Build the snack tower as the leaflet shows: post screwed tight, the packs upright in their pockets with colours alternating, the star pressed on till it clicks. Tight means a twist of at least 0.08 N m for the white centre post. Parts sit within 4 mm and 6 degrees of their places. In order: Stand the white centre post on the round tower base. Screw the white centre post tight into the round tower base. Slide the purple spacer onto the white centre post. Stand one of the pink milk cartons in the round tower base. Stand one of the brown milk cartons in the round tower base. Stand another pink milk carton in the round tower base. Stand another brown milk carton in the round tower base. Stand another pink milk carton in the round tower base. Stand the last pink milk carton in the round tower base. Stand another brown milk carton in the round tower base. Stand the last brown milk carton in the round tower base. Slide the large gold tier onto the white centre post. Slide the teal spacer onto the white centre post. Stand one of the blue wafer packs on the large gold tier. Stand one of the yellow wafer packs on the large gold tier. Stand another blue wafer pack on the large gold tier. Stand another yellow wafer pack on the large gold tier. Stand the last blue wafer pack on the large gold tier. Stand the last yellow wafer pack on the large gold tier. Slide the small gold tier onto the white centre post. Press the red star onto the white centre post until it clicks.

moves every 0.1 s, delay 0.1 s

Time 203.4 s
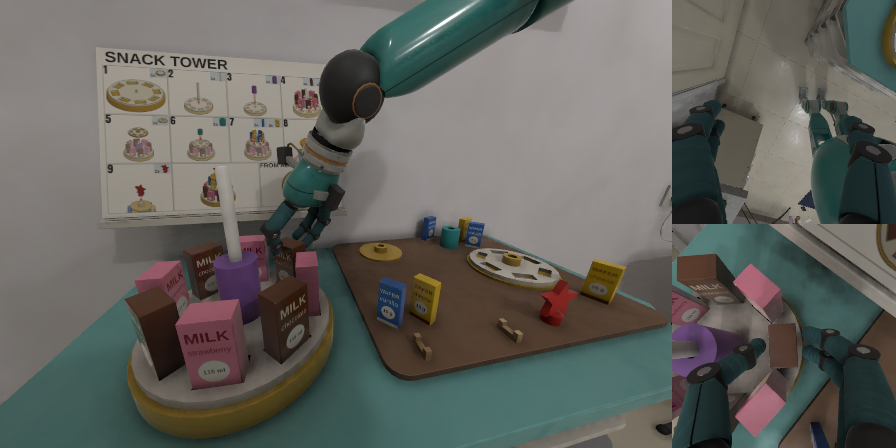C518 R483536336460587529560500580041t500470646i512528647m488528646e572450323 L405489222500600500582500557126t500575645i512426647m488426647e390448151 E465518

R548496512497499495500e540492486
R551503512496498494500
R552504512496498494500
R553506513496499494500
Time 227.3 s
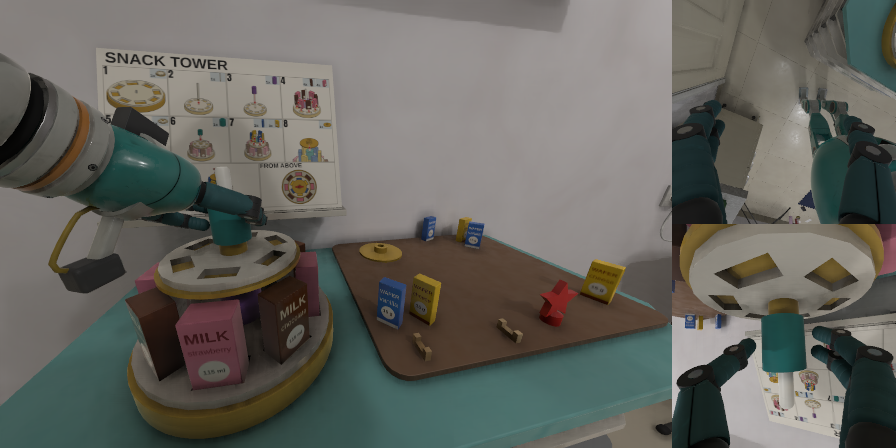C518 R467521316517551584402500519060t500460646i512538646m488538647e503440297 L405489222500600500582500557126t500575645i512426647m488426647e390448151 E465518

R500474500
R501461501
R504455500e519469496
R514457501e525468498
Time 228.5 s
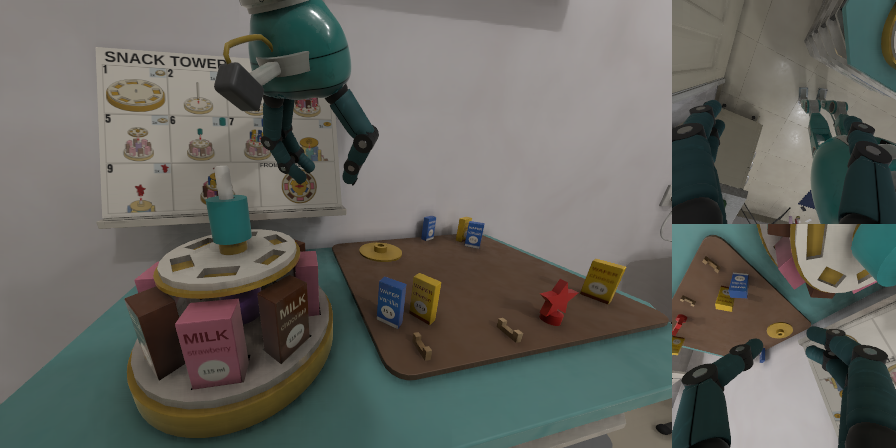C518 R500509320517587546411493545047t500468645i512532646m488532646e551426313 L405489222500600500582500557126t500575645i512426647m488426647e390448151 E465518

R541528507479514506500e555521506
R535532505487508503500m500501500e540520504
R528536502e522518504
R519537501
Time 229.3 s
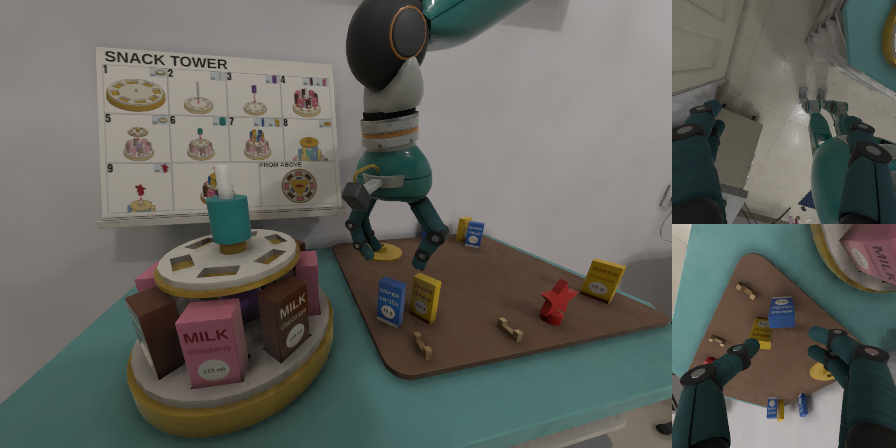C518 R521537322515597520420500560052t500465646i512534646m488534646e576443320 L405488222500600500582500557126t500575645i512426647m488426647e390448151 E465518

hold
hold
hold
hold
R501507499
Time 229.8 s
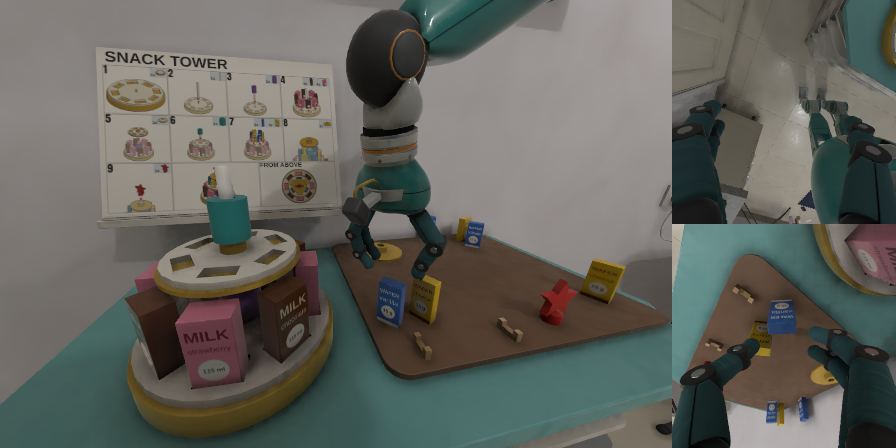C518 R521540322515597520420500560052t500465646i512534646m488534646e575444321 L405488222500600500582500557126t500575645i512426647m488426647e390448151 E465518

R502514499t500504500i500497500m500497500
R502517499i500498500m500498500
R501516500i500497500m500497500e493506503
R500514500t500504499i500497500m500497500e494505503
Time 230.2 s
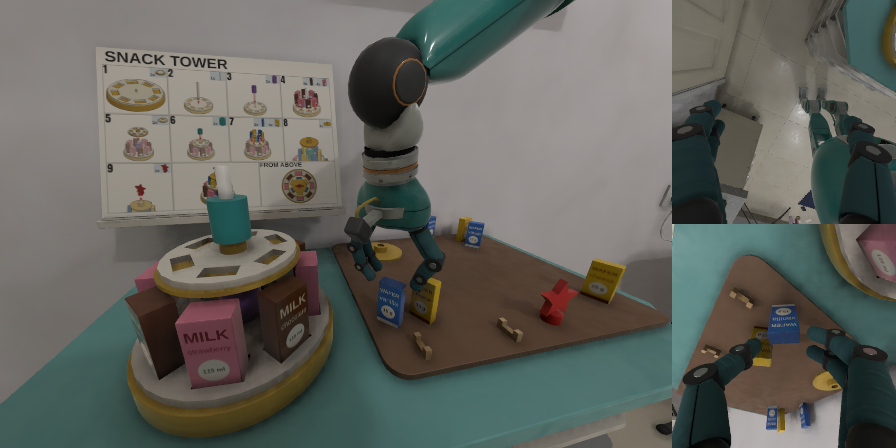C518 R522545322515597520420500560047t500468646i512532646m488532647e574447322 L405489222500600500582500557126t500575645i512426647m488426647e390448151 E465518

R500511500t500507498i500494499m500494499e495505502
R501507499t500507500i500494500m500493500
Rt500503500i500491500m500496500
Rt500503501i500496501m500496501
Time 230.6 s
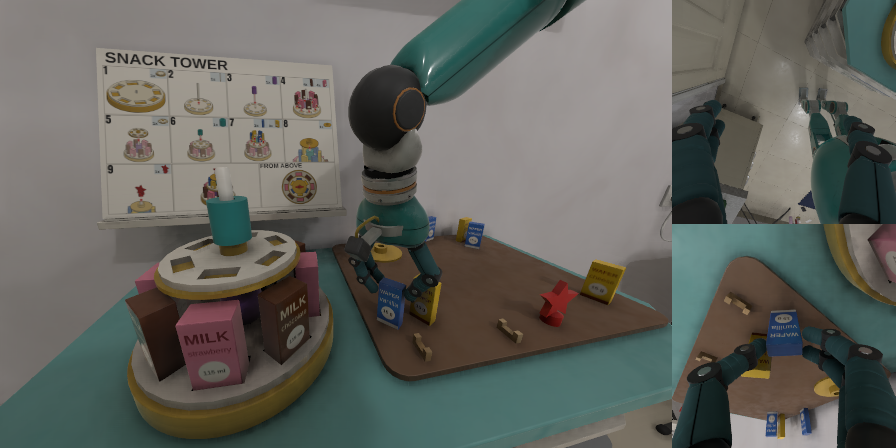C518 R522550322515597521420500560035t500474645i512526646m488526646e572449323 L405489222500600500582500557126t500575645i512426647m488426647e390448151 E465518

R500500500t500499500i500502500m500496500
Rm500495500
Rt500504499i500495499m500498499
Rt500508498i500492498m500496498
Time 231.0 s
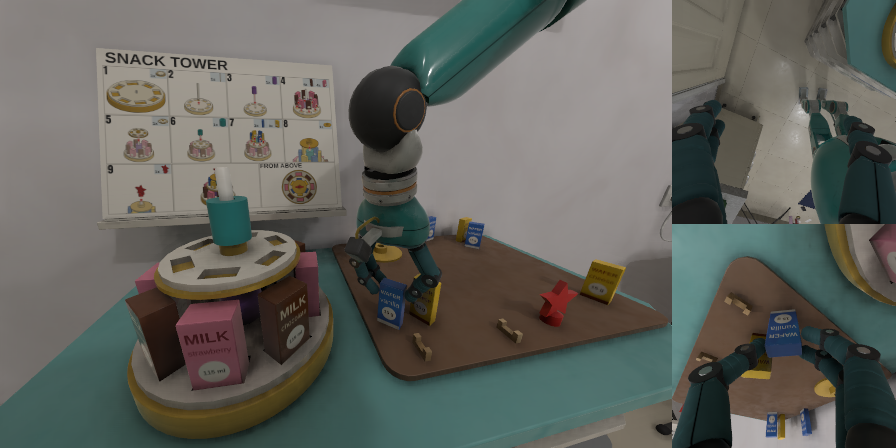C518 R522550322515597521420500560034t500474645i512527646m488522647e572449323 L405489222500600500582500557126t500575645i512426647m488426647e390448151 E465518

Rt500510497i500491498m500495498
Rt500508498i500492498
R500498500t500508498i500490498
R500487500m500498500
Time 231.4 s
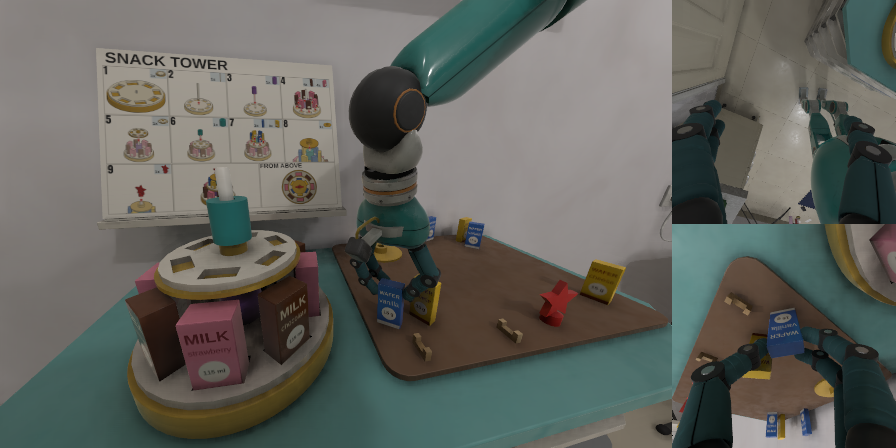C518 R522550322515597520420500560027t500477644i512525646m488518645e572449323 L405489222500600500582500557126t500575645i512426647m488426647e390448151 E465518

R499473500t500508498i500489498m500498500
R496464501t500508498i500488497m500497500
R491460502t500509498i500487497
R483459504i500486496e494481493
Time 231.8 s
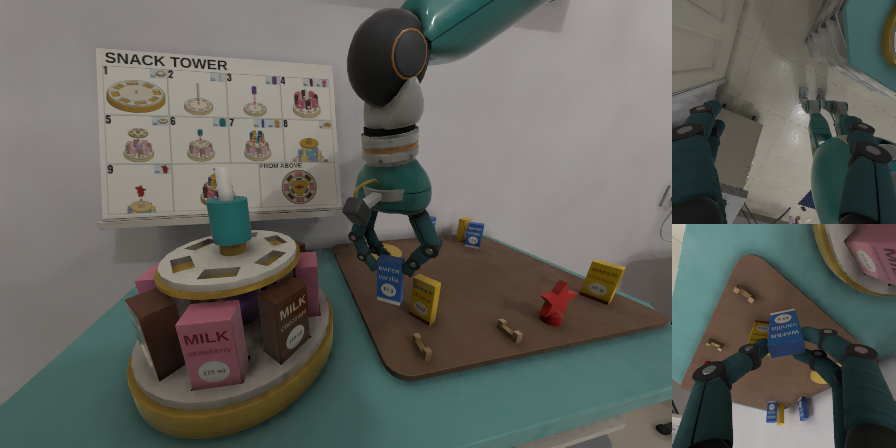C518 R521537322515597521420500560025t500478645i512525647m488516645e575445321 L405489222500600500582500557126t500575645i512426647m488426647e390448151 E465518

R475462505500503500500e487480495
R475472505499514503500t500510497i500485496m500498499
R478482505499526506500
R480489505499532506500i500486496
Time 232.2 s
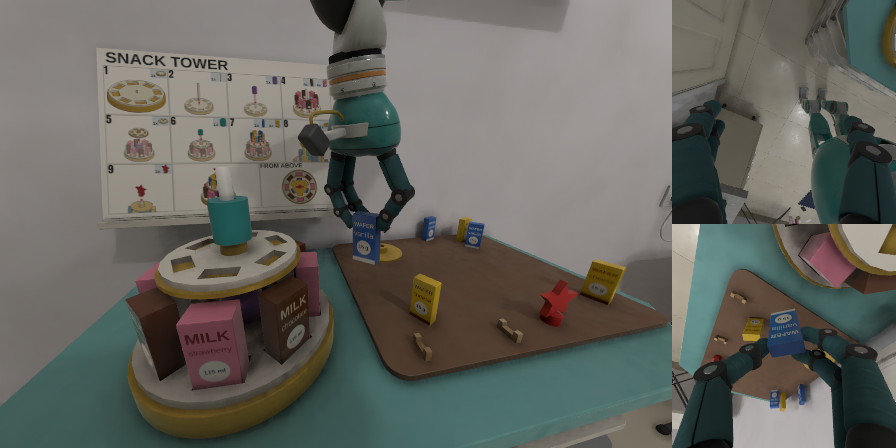C518 R511523324515597517430498571024t500478645i512525647m488515645e572437318 L405489222500600500582500557126t500575645i512426647m488426647e390448151 E465518

R480491505498533506500t500509497m500499500
R480492504498533506500e486497500
R480492504498532505500m500501500e485495499
R480491505498532504500
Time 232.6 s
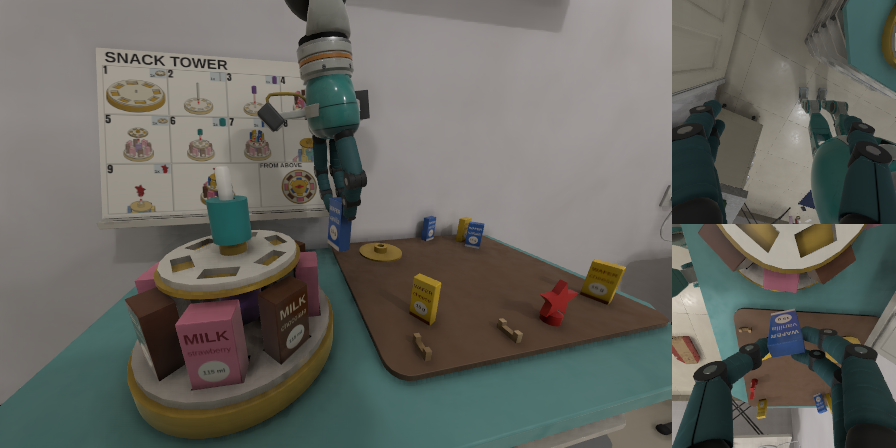C518 R502519325512599508473496596024t500478645i512525647m488515645e566436319 L405489222500600500582500557126t500575645i512426647m488426647e390448151 E465518

R480492505497532503500
R480493505497532502500
R480493505497533501500
R480492504497533500500t500510497i500485496m500499500e482497498
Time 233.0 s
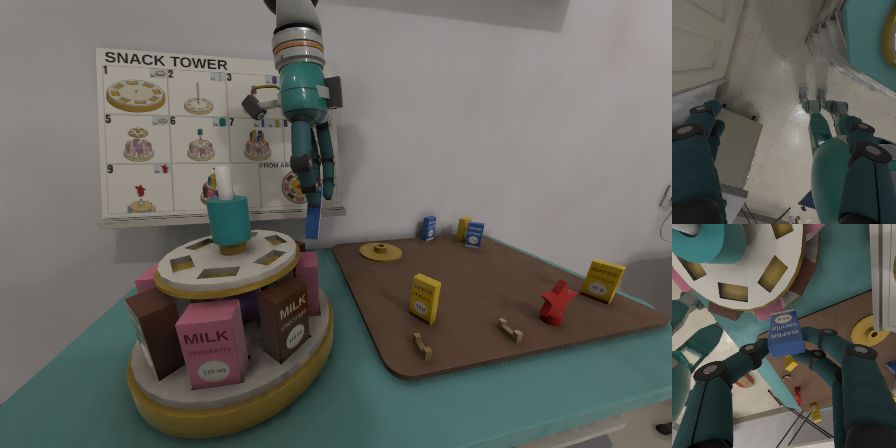C518 R493515327510599497522500597025t500478645i512525647m488515644e559436319 L405489222500600500582500557126t500575645i512426647m488426647e390448151 E465518

R480492504497532500500
R480492505497532499500
R480492505497532498500
R479492505496532498500
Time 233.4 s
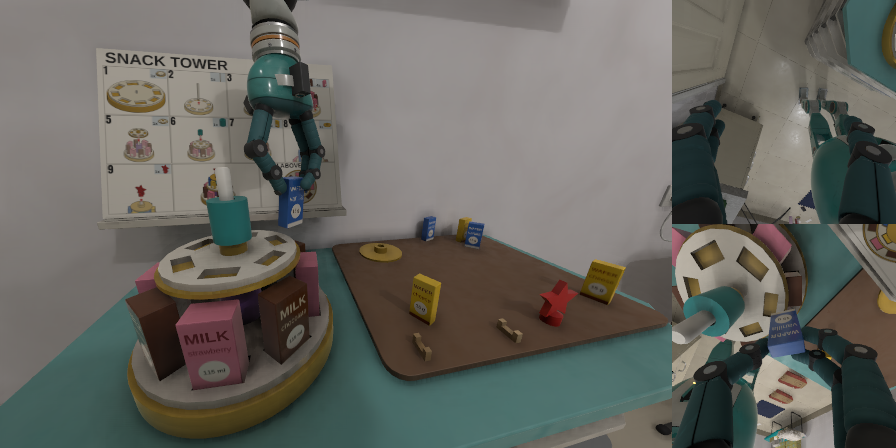C518 R484512329508599488566504575024t500479645i512525647m488515645e551436318 L405489222500600500582500557126t500575645i512426647m488426647e390448151 E465518

R480492504496532497500e480499496
R480492504496532496500t500508497i500486496
R479492504496531495500
R476498505496524496500
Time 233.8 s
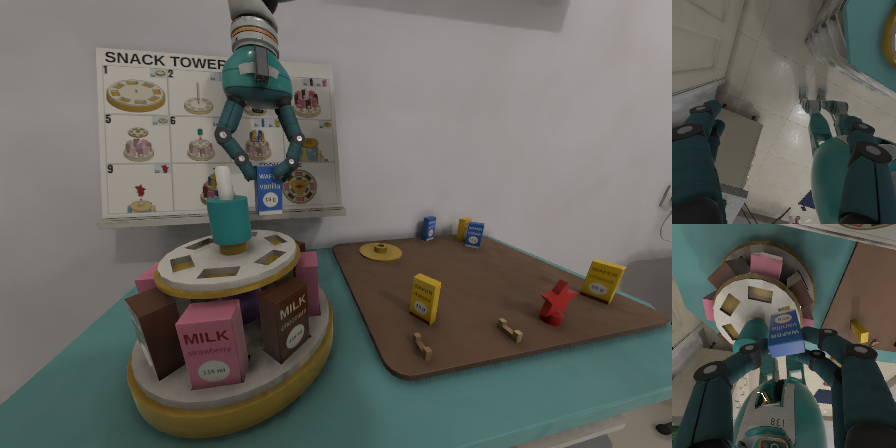C518 R475508331505598478594503534024t500478645i512525647m488515645e542436317 L405489222500600500582500557126t500575645i512426647m488426647e390448151 E465518

R474504506498515497500
R481513504499507499500
R491520501500502500500
R497515501
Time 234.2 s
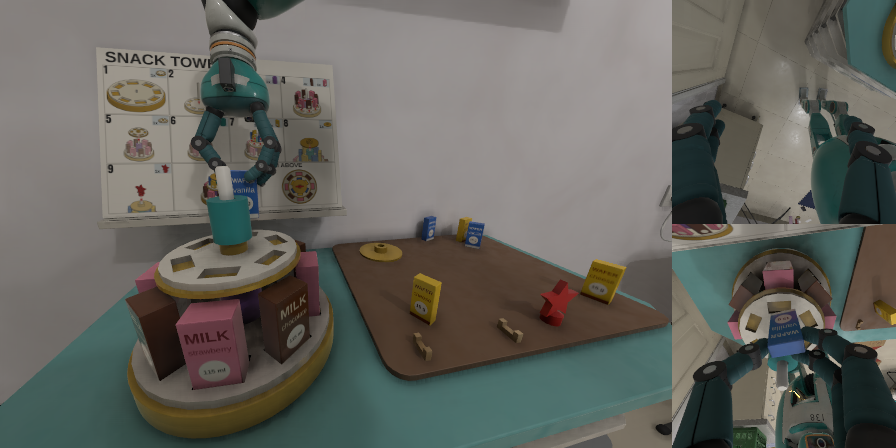C518 R466511332503597474599500515024t500478645i512525647m488515645e531441316 L405489222500600500582500557126t500575645i512426647m488426647e390448151 E465518

hold
R500500500
hold
hold
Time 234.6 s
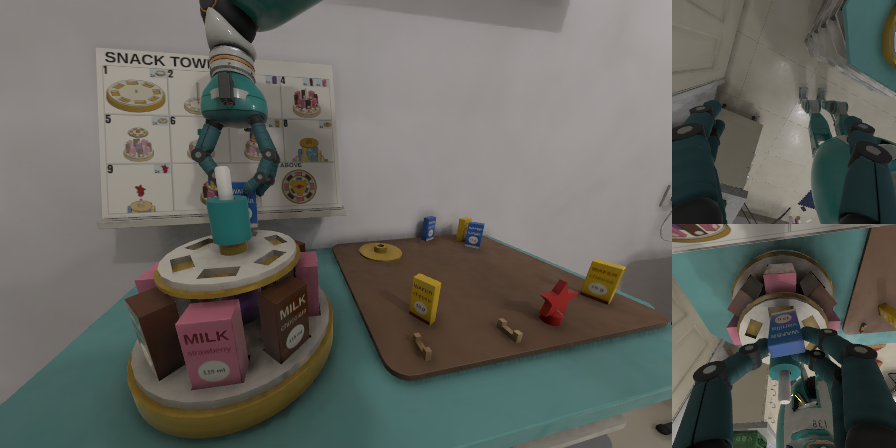C518 R465514332503597475599501515024t500478645i512525647m488515645e530443317 L405489222500600500582500557126t500575645i512426647m488426647e390448151 E465518

hold
R499501500501503499500t500509497i500485495
R497502498502509498500
R496502497503513498500e497493496
R498502497506510501500
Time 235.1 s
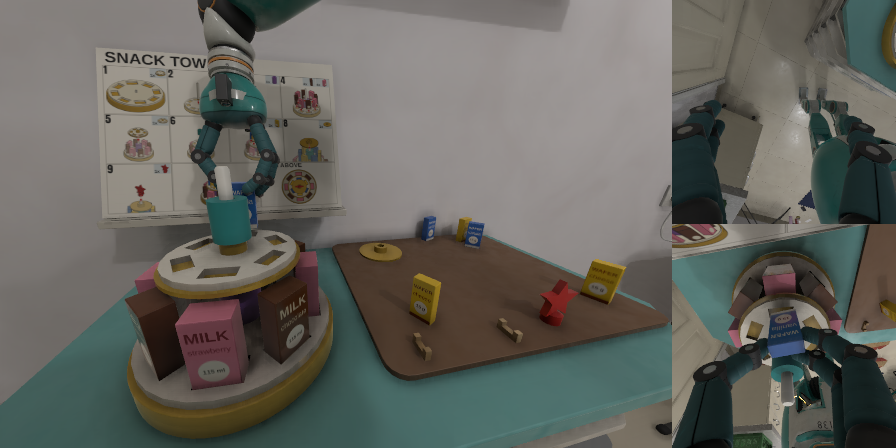C518 R465514332503597476600499509024t500478645i512525647m488515645e530443316 L405489222500600500582500557126t500575645i512426647m488426647e390448151 E465518

R501502496508504505500
R504503495509500506500
R504502495508499506500
R503502495507500506500
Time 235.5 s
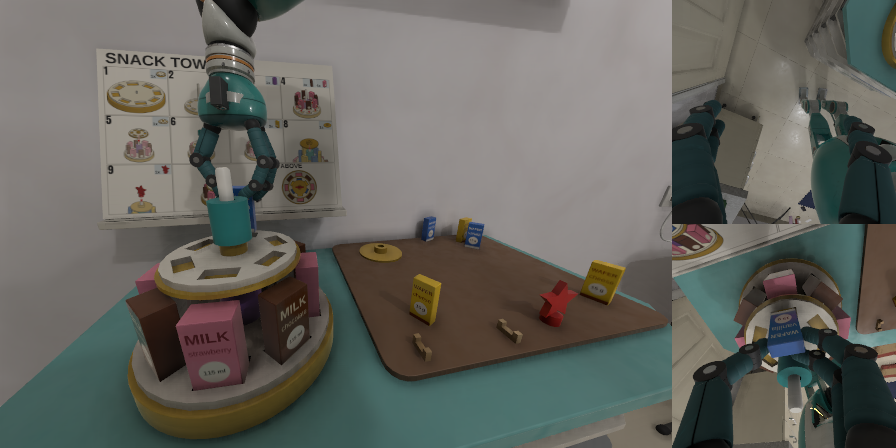C518 R465516331497599486600503500024t500478645i512525647m488515645e535437315 L405489222500600500582500557126t500575645i512426647m488426647e390448151 E465518

R502503496505500504500
R501503498
R501503499
R503502498
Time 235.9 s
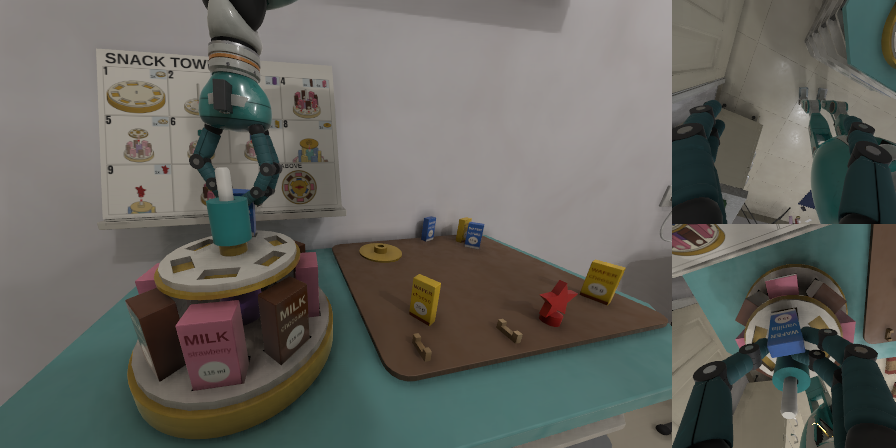C518 R466517329491599494600509501024t500478645i512525647m488515645e539434315 L405489222500600500582500557126t500575645i512426647m488426647e390448151 E465518

R502500500498500498500
R499500503495500496500
R497501505493500495500
R496502505493500495500
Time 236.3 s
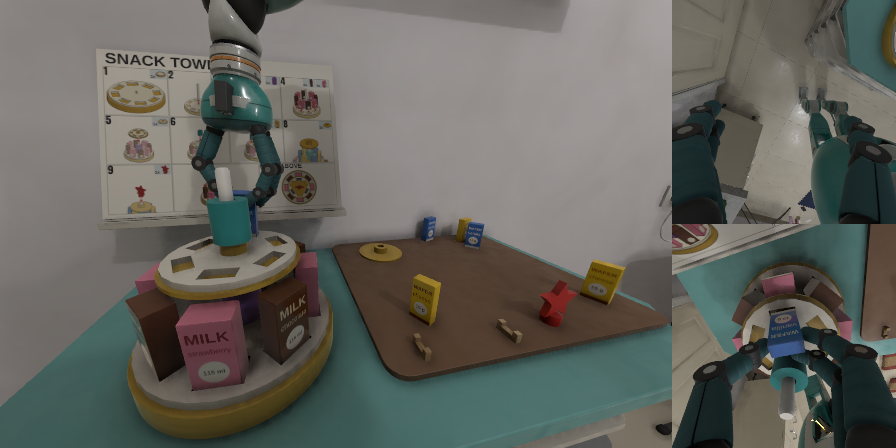C518 R466517329494599490600506501024t500478645i512525647m488515645e538435316 L405489222500600500582500557126t500575645i512426647m488426647e390448151 E465518

R496502505493500495500
R496503505493500495500
R497504504495500496500
R498505502
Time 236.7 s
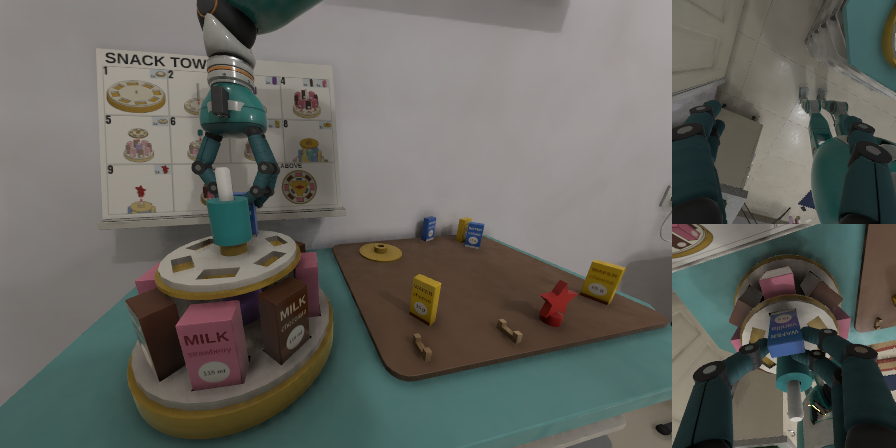C518 R465518331501598479600499500024t500478645i512525647m488515645e531442316 L405489222500600500582500557126t500575645i512426647m488426647e390448151 E465518

R499504501
hold
hold
hold
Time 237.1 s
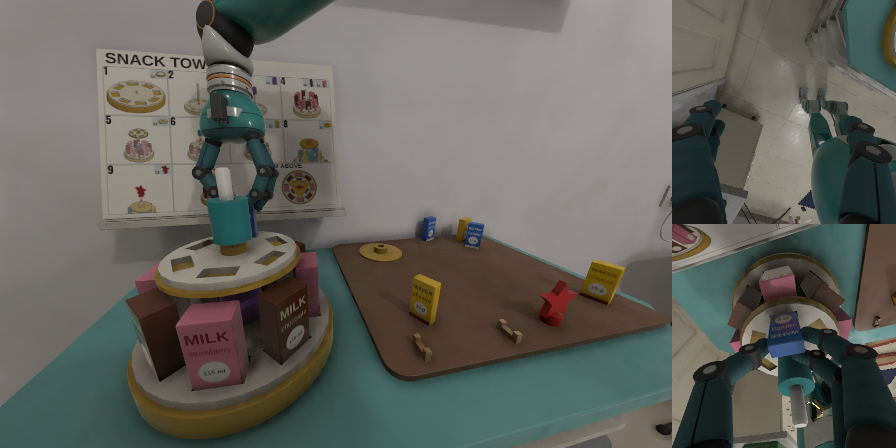C518 R464520332503597478600497500024t500478645i512525647m488515645e529444316 L405489222500600500582500557126t500575645i512426647m488426647e390448151 E465518

Rt500505499i500491498
Rt500501500i500499500
Rt500499500i500501500m500502500
Rt500497500i500502500m500503500
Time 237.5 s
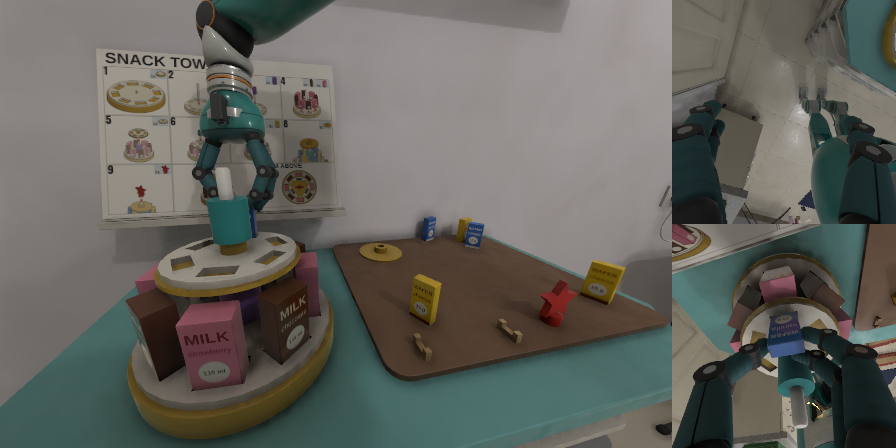C518 R464520332503597478600497500025t500478645i512525647m488515645e529444316 L405489222500600500582500557126t500575645i512426647m488426647e390448151 E465518

Rt500496500i500503500m500505500
Rt500494500i500505500m500509501
Ri500503499m500510501
Ri500500499m500508501
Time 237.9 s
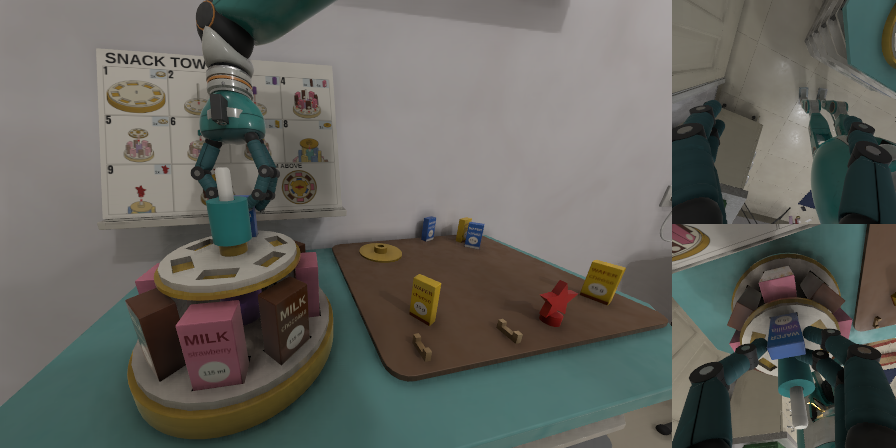C518 R464520332503597478600497500034t500473645i512529647m488520645e529444316 L405489222500600500582500557126t500575645i512426647m488426647e390448151 E465518

Ri500499500m500505501
Rm500503501
R500494500
R502481500e502488496
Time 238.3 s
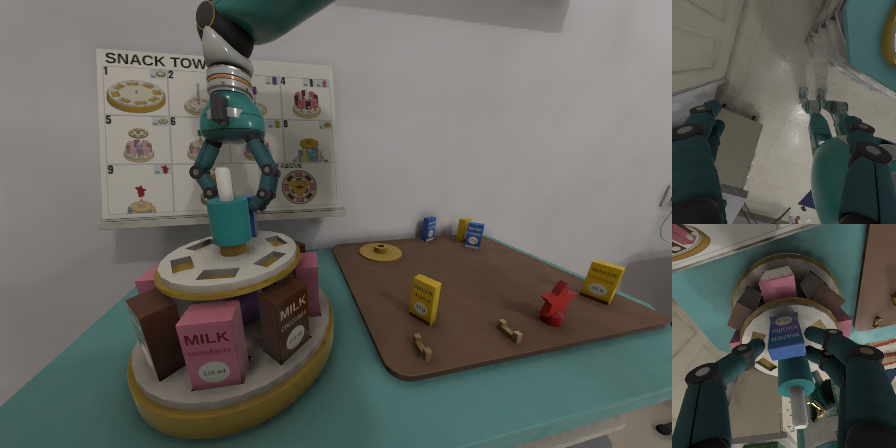C518 R464520332503597478600497500041t500471645i512530647m488528646e529444316 L405489222500600500582500557126t500575645i512426647m488426647e390448151 E465518

R511473499499500500500i500499500m500499500
R529478497498499500500t500504499i500496499m500497499
R543493496497495499500t500501500i500499500m500499500
R548509497493490499500t500505499i500496499m500497499
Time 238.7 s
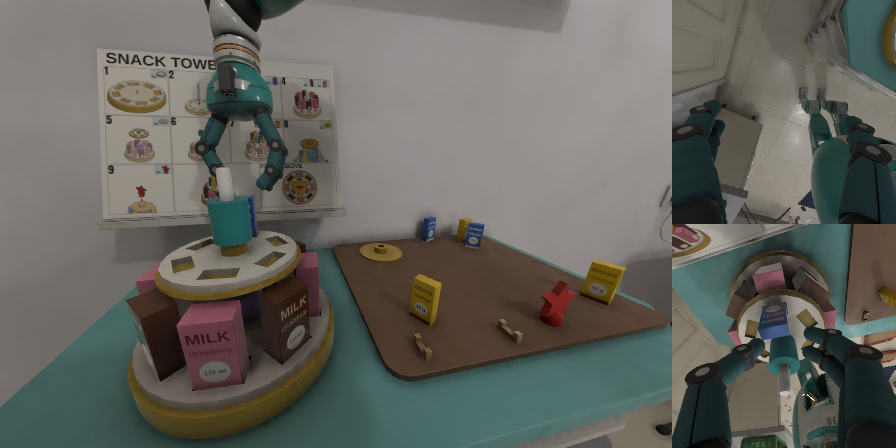C518 R470511331503597477600498501040t500471645i512528647m488527646e536438316 L405489222500600500582500557126t500575645i512426647m488426647e390448151 E465518

R548521497490486499500t500501501i500498501m500499501
R549525497489485499500t500502500i500497500m500498500e530512510
R549525496489486500500t500499501i500499501m500500501
R549525496489486500500
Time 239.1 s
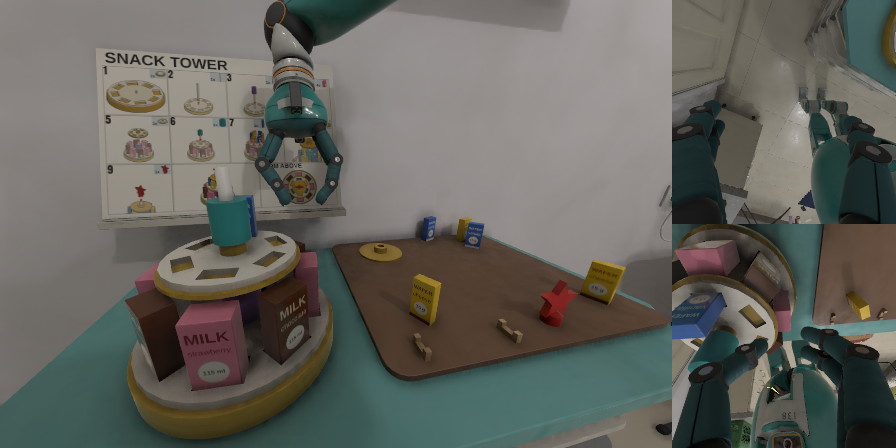C518 R491518329509594466598498520034t500474645i512525647m488526646e551440320 L405489222500600500582500557126t500575645i512426647m488426647e390448151 E465518

R549524497488486500500
R548524497488487501500
R548525497488487502500
R549525496488487502500e522515502
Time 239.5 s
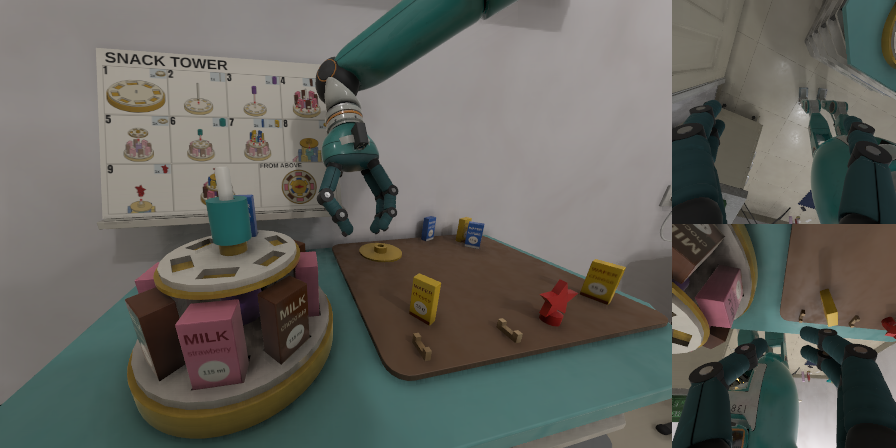C518 R513528328516587453592504539035t500473646i512525647m488526647e564448323 L405489222500600500582500557126t500575645i512426647m488426647e390448151 E465518

R545522496489488502500
R536518497491491502500
R523513498493494501500
R510506500
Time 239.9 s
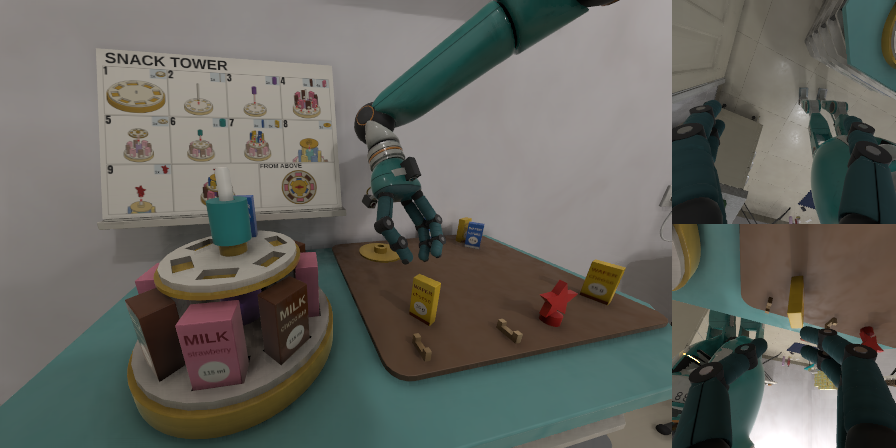C518 R532538326522579443583515553035t500473646i512525647m488526647e573454324 L405489222500600500582500557126t500575645i512426647m488426647e390448151 E465518

R502501500
hold
hold
R499508498
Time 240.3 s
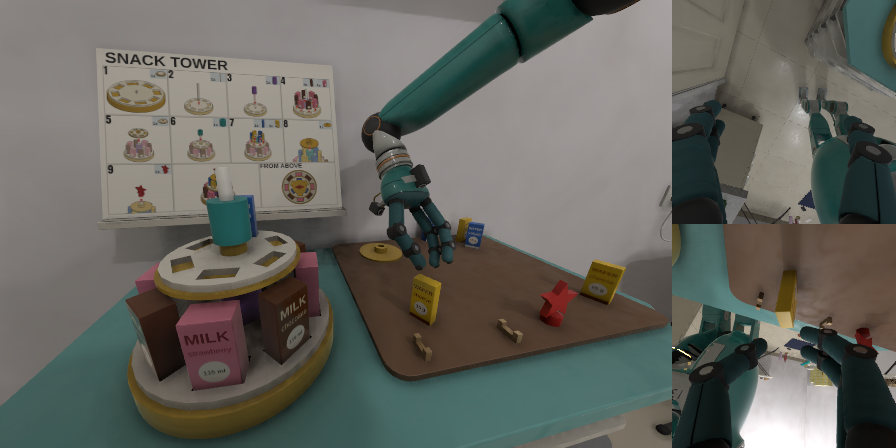C518 R535539326523577441582517555035t500473646i512525647m488526647e574455324 L405489222500600500582500557126t500575645i512426647m488426647e390448151 E465518

R499516496500499500500t500504500i500497500m500496500
R500520496t500504499i500496499m500497499
R500519498t500503500i500497500m500497500
R500517500t500504499i500496499m500497499
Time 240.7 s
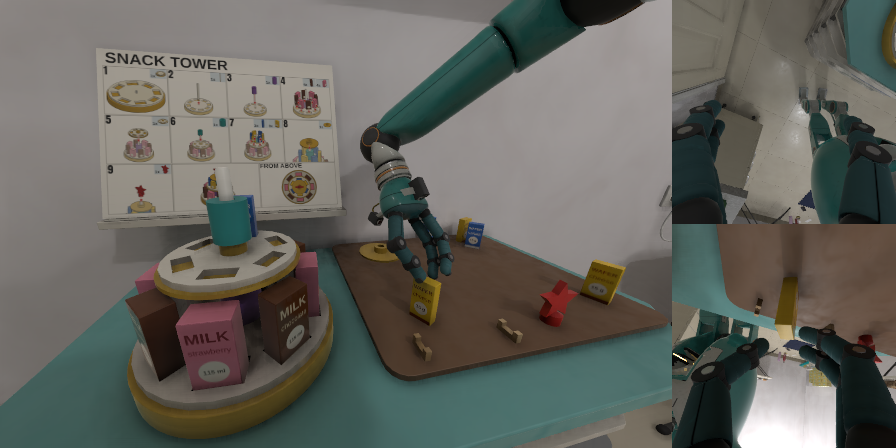C518 R535545324524577441582517555030t500476645i512523647m488523647e572458325 L405489222500600500582500557126t500575645i512426647m488426647e390448151 E465518

R499513500t500502500m500497500
R499507500t500510500i500495500m500490500
R500502500i500496500m500490500
Rt500504500i500496500m500495500
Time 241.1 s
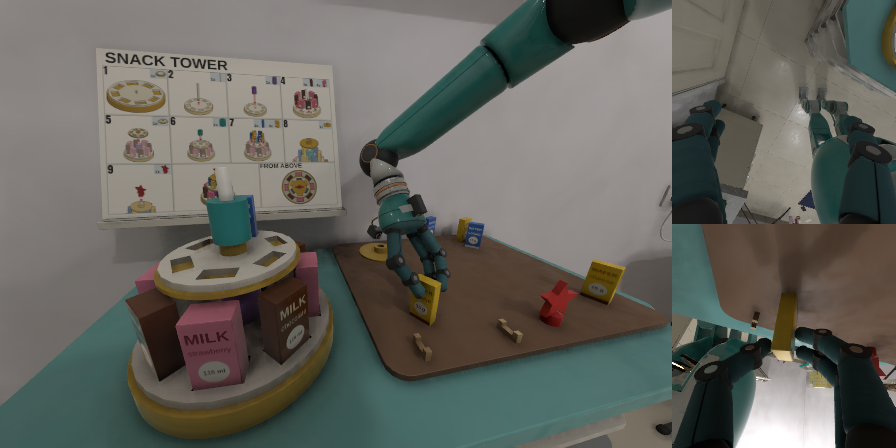C518 R535551324524577441582517555021t500481645i512519646m488519646e571461326 L405489222500600500582500557126t500575645i512426647m488426647e390448151 E465518

Ri500499500m500499500
Rt500505498i500496499m500496498
Rt500510496i500493498m500493497
Rt500513495i500491497m500491497
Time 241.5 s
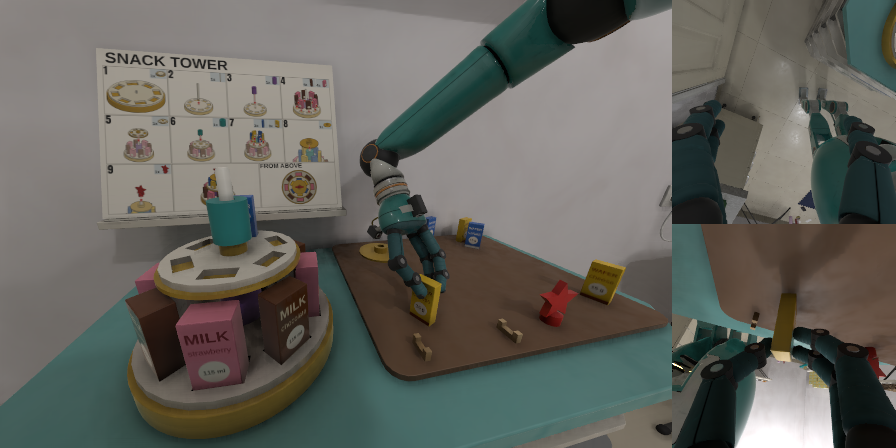C518 R535551324524577441582517555016t500484646i512517647m488516647e571461326 L405489222500600500582500557126t500575645i512426647m488426647e390448151 E465518

R499498500m500491497
R495488500501499501500i500491497m500490497e498491499
R489477501501496502500e497484498
R475469501504487505500m500490496
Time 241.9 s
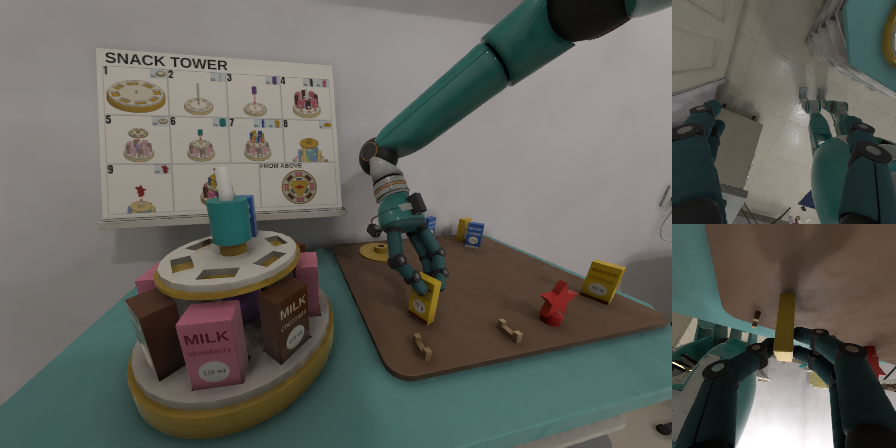C518 R534549324524578442581517556013t500486645i512517647m488516647e571460325 L405489222500600500582500557126t500575645i512426647m488426647e390448151 E465518

R463467500506478509500
R456464501507473510500
R457466501507472508500
R457466501506471507500
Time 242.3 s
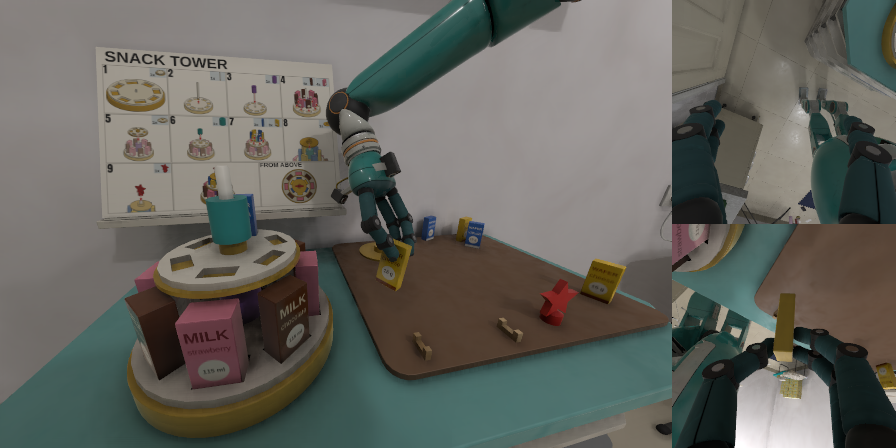C518 R520534325530585456560520578013t500486645i512517647m488515647e564451324 L405488222500600500582500557126t500575645i512426647m488426647e390448151 E465518

R457465500506471506500e466480492
R457465500506471504500e464480490
R457465500505471503500e462482488
R457468501505471501500
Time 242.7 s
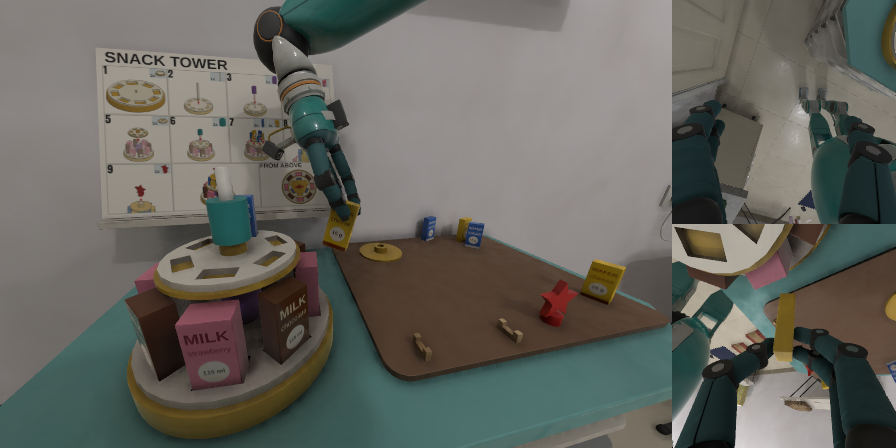C518 R501519326536591480518514597013t500486645i512517647m488515647e549443321 L405489222500600500582500557126t500575645i512426647m488426647e390448151 E465518

R457465501505470500500
R457467500504470498500
R458468500505470497500
R460475497505470495500
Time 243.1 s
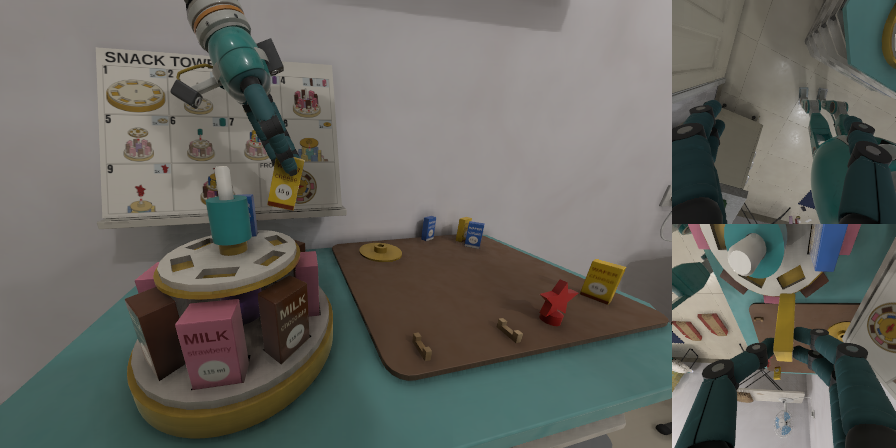C518 R482504327540591503474508596013t500486645i512517647m488515647e532437315 L405489222500600500582500557126t500575645i512426647m488426647e390448151 E465518

R463483494504470493500e462495476
R464490491504469491500e463497474
R464494488505469489500
R465497488505471488500
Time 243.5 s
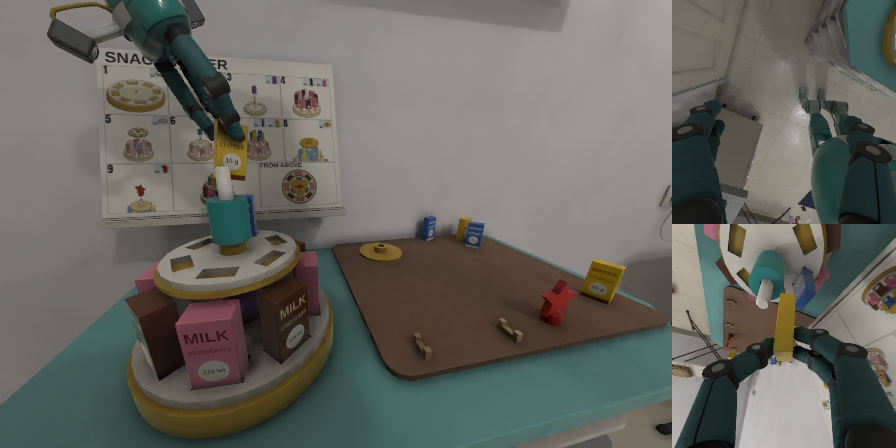C518 R466496325542586528434508575013t500486645i512517647m488515647e515435304 L405489222500600500582500557126t500575645i512426647m488426647e390448151 E465518

R470501489504474489500
R481513493502484493500
R492526498
R499533500
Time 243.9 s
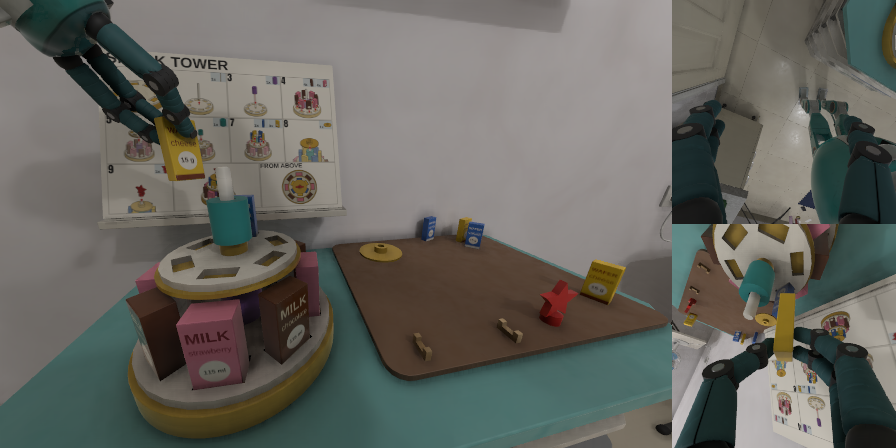C518 R453497321541578548413516547013t500486645i512517647m488515647e503439295 L405489222500600500582500557126t500575645i512426647m488426647e390448151 E465518

R500533500501500500500e495513502
R500530500
R500526500
R500515500
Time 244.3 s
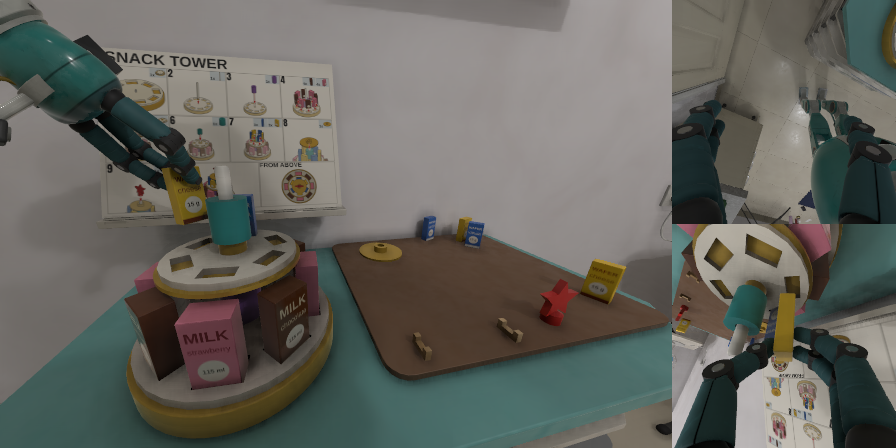C518 R453511321541577549413516547013t500486645i512517647m488515647e500445296 L405489222500600499582500557126t500575645i512426647m488426647e390448151 E465518

R500506500
hold
hold
hold
